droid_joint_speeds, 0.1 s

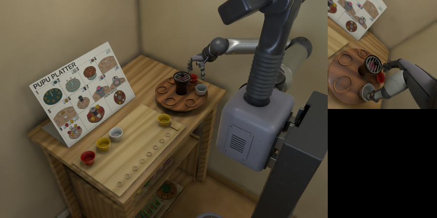R joints 84 98 93 130 58 64 -123, 417 -324 195, 0 0 -100, 96 -28 0, 68, tips 12 -1 104, 20 80 106, 5 79 105, -9 34 55. Torso joints 814. Base. Camera -109 624 975, 44 -59 -68, -80 -60 0

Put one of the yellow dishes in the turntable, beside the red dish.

[-0.11, -0.66, -0.11, 0.11, -0.42, 0.39, 0.76, 0.16, 0.000, 0.000, 0.000, 0.000, 0.000, 0.000, 0.000, 0.000, 0.000, 0.000, 0.000, 0.000, -0.034, 0.000, 0.000, 0.00]
